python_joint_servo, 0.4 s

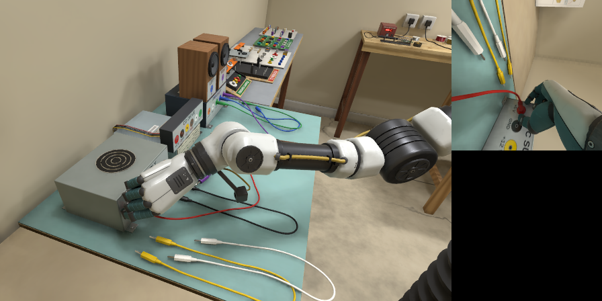R joints 42 14 60 30 -35 -85, 736 -371 62, 67 -49 -56, 63 78 7, 12, tips 16 29 124, 15 69 123, 6 43 74, -10 40 66, -22 40 59. Torso joints 338. Base. Camera 709 26 464, -29 -75 -59, -95 32 6
arm.servo_j([0.727, 0.240, 1.039, 0.520, -0.617, -1.487])
arm.gripper.move(0.012)
arm.move_thumb(0.016, 0.029, 0.124)
arm.move_index(0.015, 0.069, 0.123)
arm.move_middle(0.006, 0.043, 0.074)
arm.move_ring(-0.010, 0.040, 0.066)
arm.move_little(-0.022, 0.040, 0.059)
torso.move(0.338)
base.move(0.000, 0.000, 0.000)

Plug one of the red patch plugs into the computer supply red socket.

arm.servo_j([0.671, 0.235, 1.109, 0.522, -0.628, -1.491])
arm.gripper.move(0.000)
arm.move_thumb(0.018, 0.058, 0.114)
arm.move_index(0.020, 0.041, 0.115)
arm.move_middle(0.006, 0.043, 0.070)
arm.move_ring(-0.010, 0.040, 0.063)
arm.move_little(-0.021, 0.041, 0.056)
